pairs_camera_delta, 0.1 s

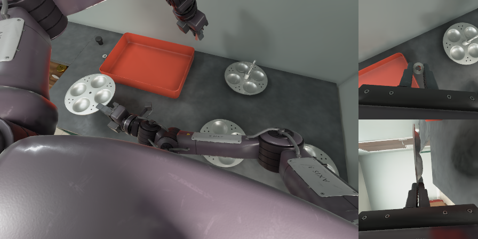R -274 -41 566, -87 -40 30, 8 47 88, 2. L 71 -323 609, 38 8 92, 65 68 -33, 20. Base. Camera 1367, 0 -44 -90

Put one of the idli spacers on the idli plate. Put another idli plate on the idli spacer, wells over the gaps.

R: position x=+1 y=+0 z=+0 rotation rx=+0.2 ry=-0.1 rz=+0.1 grip=-1 | L: position x=+0 y=+0 z=+0 grip=-20 | base forward=-2 left=+15 turn_left=-2.4
